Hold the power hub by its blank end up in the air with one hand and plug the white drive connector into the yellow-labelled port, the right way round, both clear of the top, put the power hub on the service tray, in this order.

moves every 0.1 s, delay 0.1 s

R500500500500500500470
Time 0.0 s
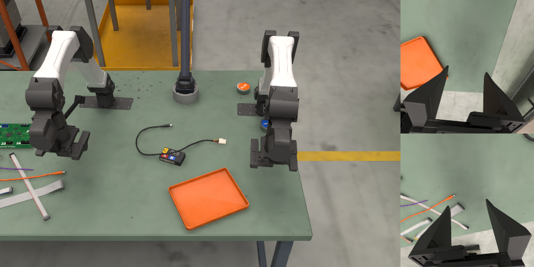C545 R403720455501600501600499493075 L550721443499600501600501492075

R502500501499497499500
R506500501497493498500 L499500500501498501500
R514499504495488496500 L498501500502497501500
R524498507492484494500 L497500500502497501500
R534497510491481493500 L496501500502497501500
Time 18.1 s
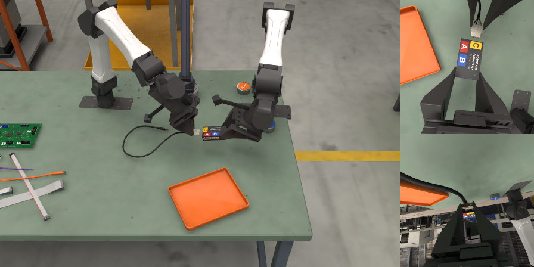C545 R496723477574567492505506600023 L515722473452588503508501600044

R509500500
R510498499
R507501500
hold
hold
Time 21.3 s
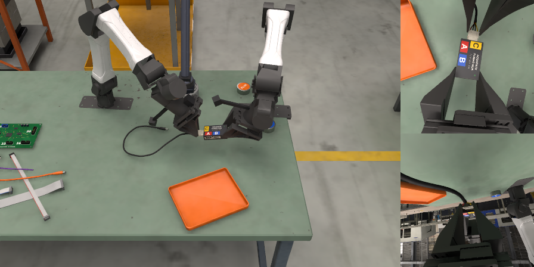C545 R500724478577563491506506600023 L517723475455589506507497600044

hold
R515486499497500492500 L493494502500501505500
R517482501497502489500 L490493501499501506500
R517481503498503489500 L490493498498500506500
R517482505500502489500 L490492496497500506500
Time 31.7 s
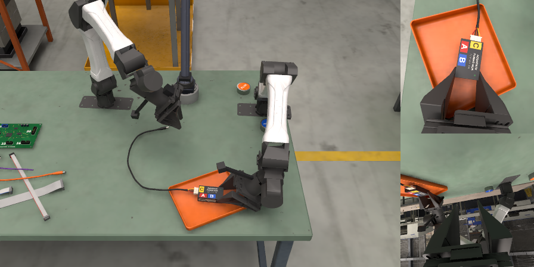C545 R486716480580560493503507600041 L512743428439579506510500600044

L497505502
hold
hold
L498505502502500501518
hold
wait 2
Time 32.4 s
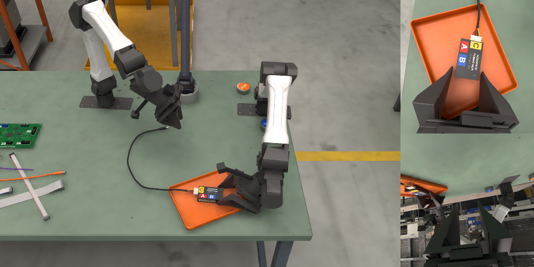C545 R486716480580560493503507600041 L512743428439579505509500600062

L498497501501500501500
L501480498499500501500
L504461496
L507443495497500502500
L511434495
R497500502 L514436496
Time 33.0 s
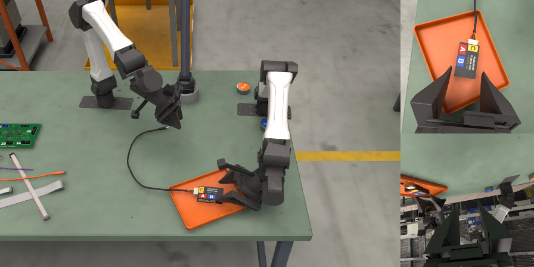C545 R486716480580560493503507600041 L513736428439579507510499600062

L512445497
L509456498
R497500503 L505467499
L503478499
hold
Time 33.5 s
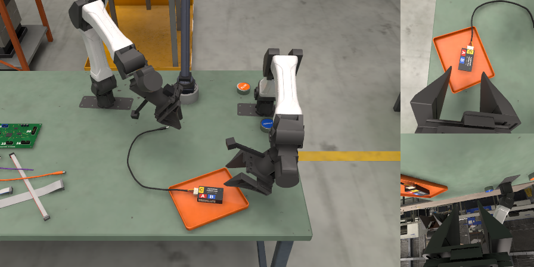C545 R486716480580560493503507600041 L518717427439579505509500600062

hold
hold
hold
hold
hold
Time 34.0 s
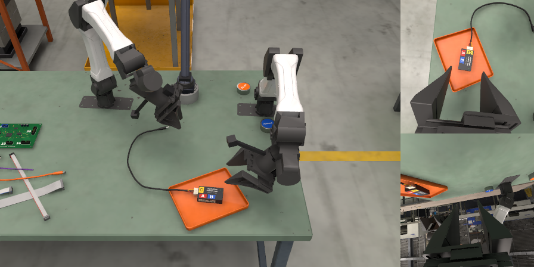C545 R486716480580560493503507600041 L518716427439579505509500600062

hold
hold
hold
hold
hold
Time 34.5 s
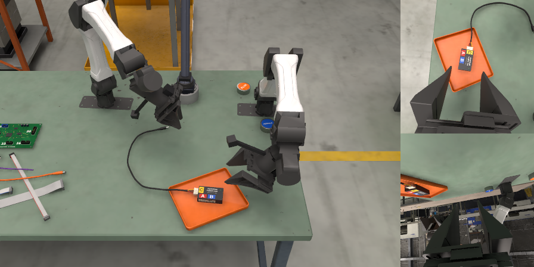C545 R486716480580560493503507600041 L518716427439579505509500600062

done
